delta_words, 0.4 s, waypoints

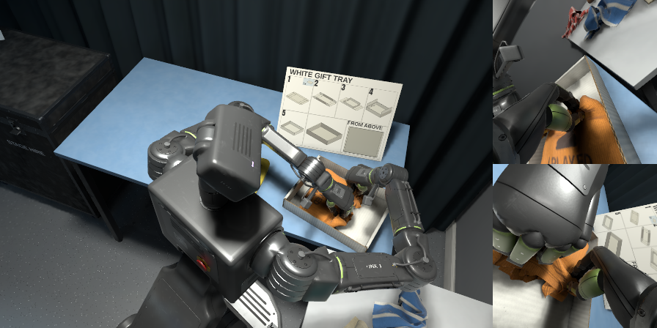R 397 1050 738, 19 97 14, -73 4 68, 4, tips 14 31 124, 22 51 126, 4 50 127, -13 47 122, -27 49 109. L 324 1048 645, 14 98 13, -90 7 43, 1, tips 23 -40 124, 23 -59 126, 9 -54 127, -13 -50 123, -28 -49 110. Base. Camera 1892, 1 78 63, 100 -1 0

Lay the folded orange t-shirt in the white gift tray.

R left 1 down 9 tipaway 0 close 3t506538482i497478489m501488492r500501500l500501500 L left 1 down 8 near 1 tipaway 1 tipleft 1 close 1t497467483i496522490m496514492r500502499l500500500 B500500500
